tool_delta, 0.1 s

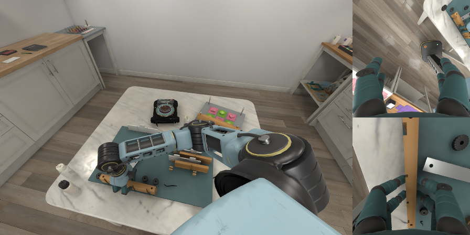R -202 610 215, 0 100 0, 21 0 98, 13, tips 19 -15 130, 19 15 131, -19 15 130, -19 -15 130. L -479 180 -110, 0 100 0, 85 0 53, 112, tips 19 66 131, 19 -66 131, -19 -66 131, -19 66 131. Base. Head -43 46. Camera 655, 0 71 70, 100 0 0

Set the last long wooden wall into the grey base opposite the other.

R500500500500500500487t500522488i500466479m500467479r500533479 L500500500500500500500 B500500500
